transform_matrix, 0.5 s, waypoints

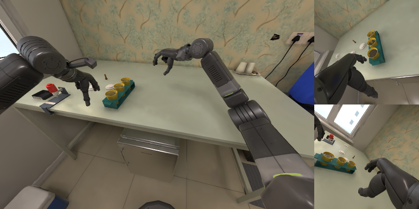R 638 -110 1227, 38 33 -86, 64 58 50, 62, tips 15 9 125, 23 85 126, 6 85 125, -10 40 66, -21 39 60. L 521 222 1160, 0 0 -100, -100 1 0, 96, tips 15 12 123, 23 -106 124, 7 -106 125, -10 -41 66, -21 -39 59. Base. Head -8 38. Camera 87 -14 1430, 77 -11 -63, -14 -99 0
right matrix: -0.668 0.643 0.375 0.638 0.744 0.579 0.333 -0.110 -0.003 0.502 -0.865 1.227; gripper: 0.062; thumb: 0.015 0.009 0.125; index: 0.023 0.085 0.126; middle: 0.006 0.085 0.125; ring: -0.010 0.040 0.066; little: -0.021 0.039 0.060
left matrix: -0.006 -1.000 -0.001 0.521 -1.000 0.006 0.000 0.222 0.000 0.001 -1.000 1.160; gripper: 0.096; thumb: 0.015 0.012 0.123; index: 0.023 -0.106 0.124; middle: 0.007 -0.106 0.125; ring: -0.010 -0.041 0.066; little: -0.021 -0.039 0.059
base: 0.000 0.000 0.000
head: -0.141 0.665

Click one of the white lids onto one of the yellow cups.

right matrix: -0.668 0.643 0.375 0.638 0.744 0.580 0.332 -0.110 -0.004 0.500 -0.866 1.227; thumb: 0.015 0.008 0.125; middle: 0.006 0.086 0.125; ring: -0.010 0.039 0.066; little: -0.020 0.039 0.060
left matrix: -0.007 -1.000 -0.002 0.521 -1.000 0.007 -0.001 0.222 0.001 0.002 -1.000 1.160; ring: -0.011 -0.041 0.066; little: -0.021 -0.039 0.060
base: 0.027 0.095 -0.132
head: -0.139 0.665
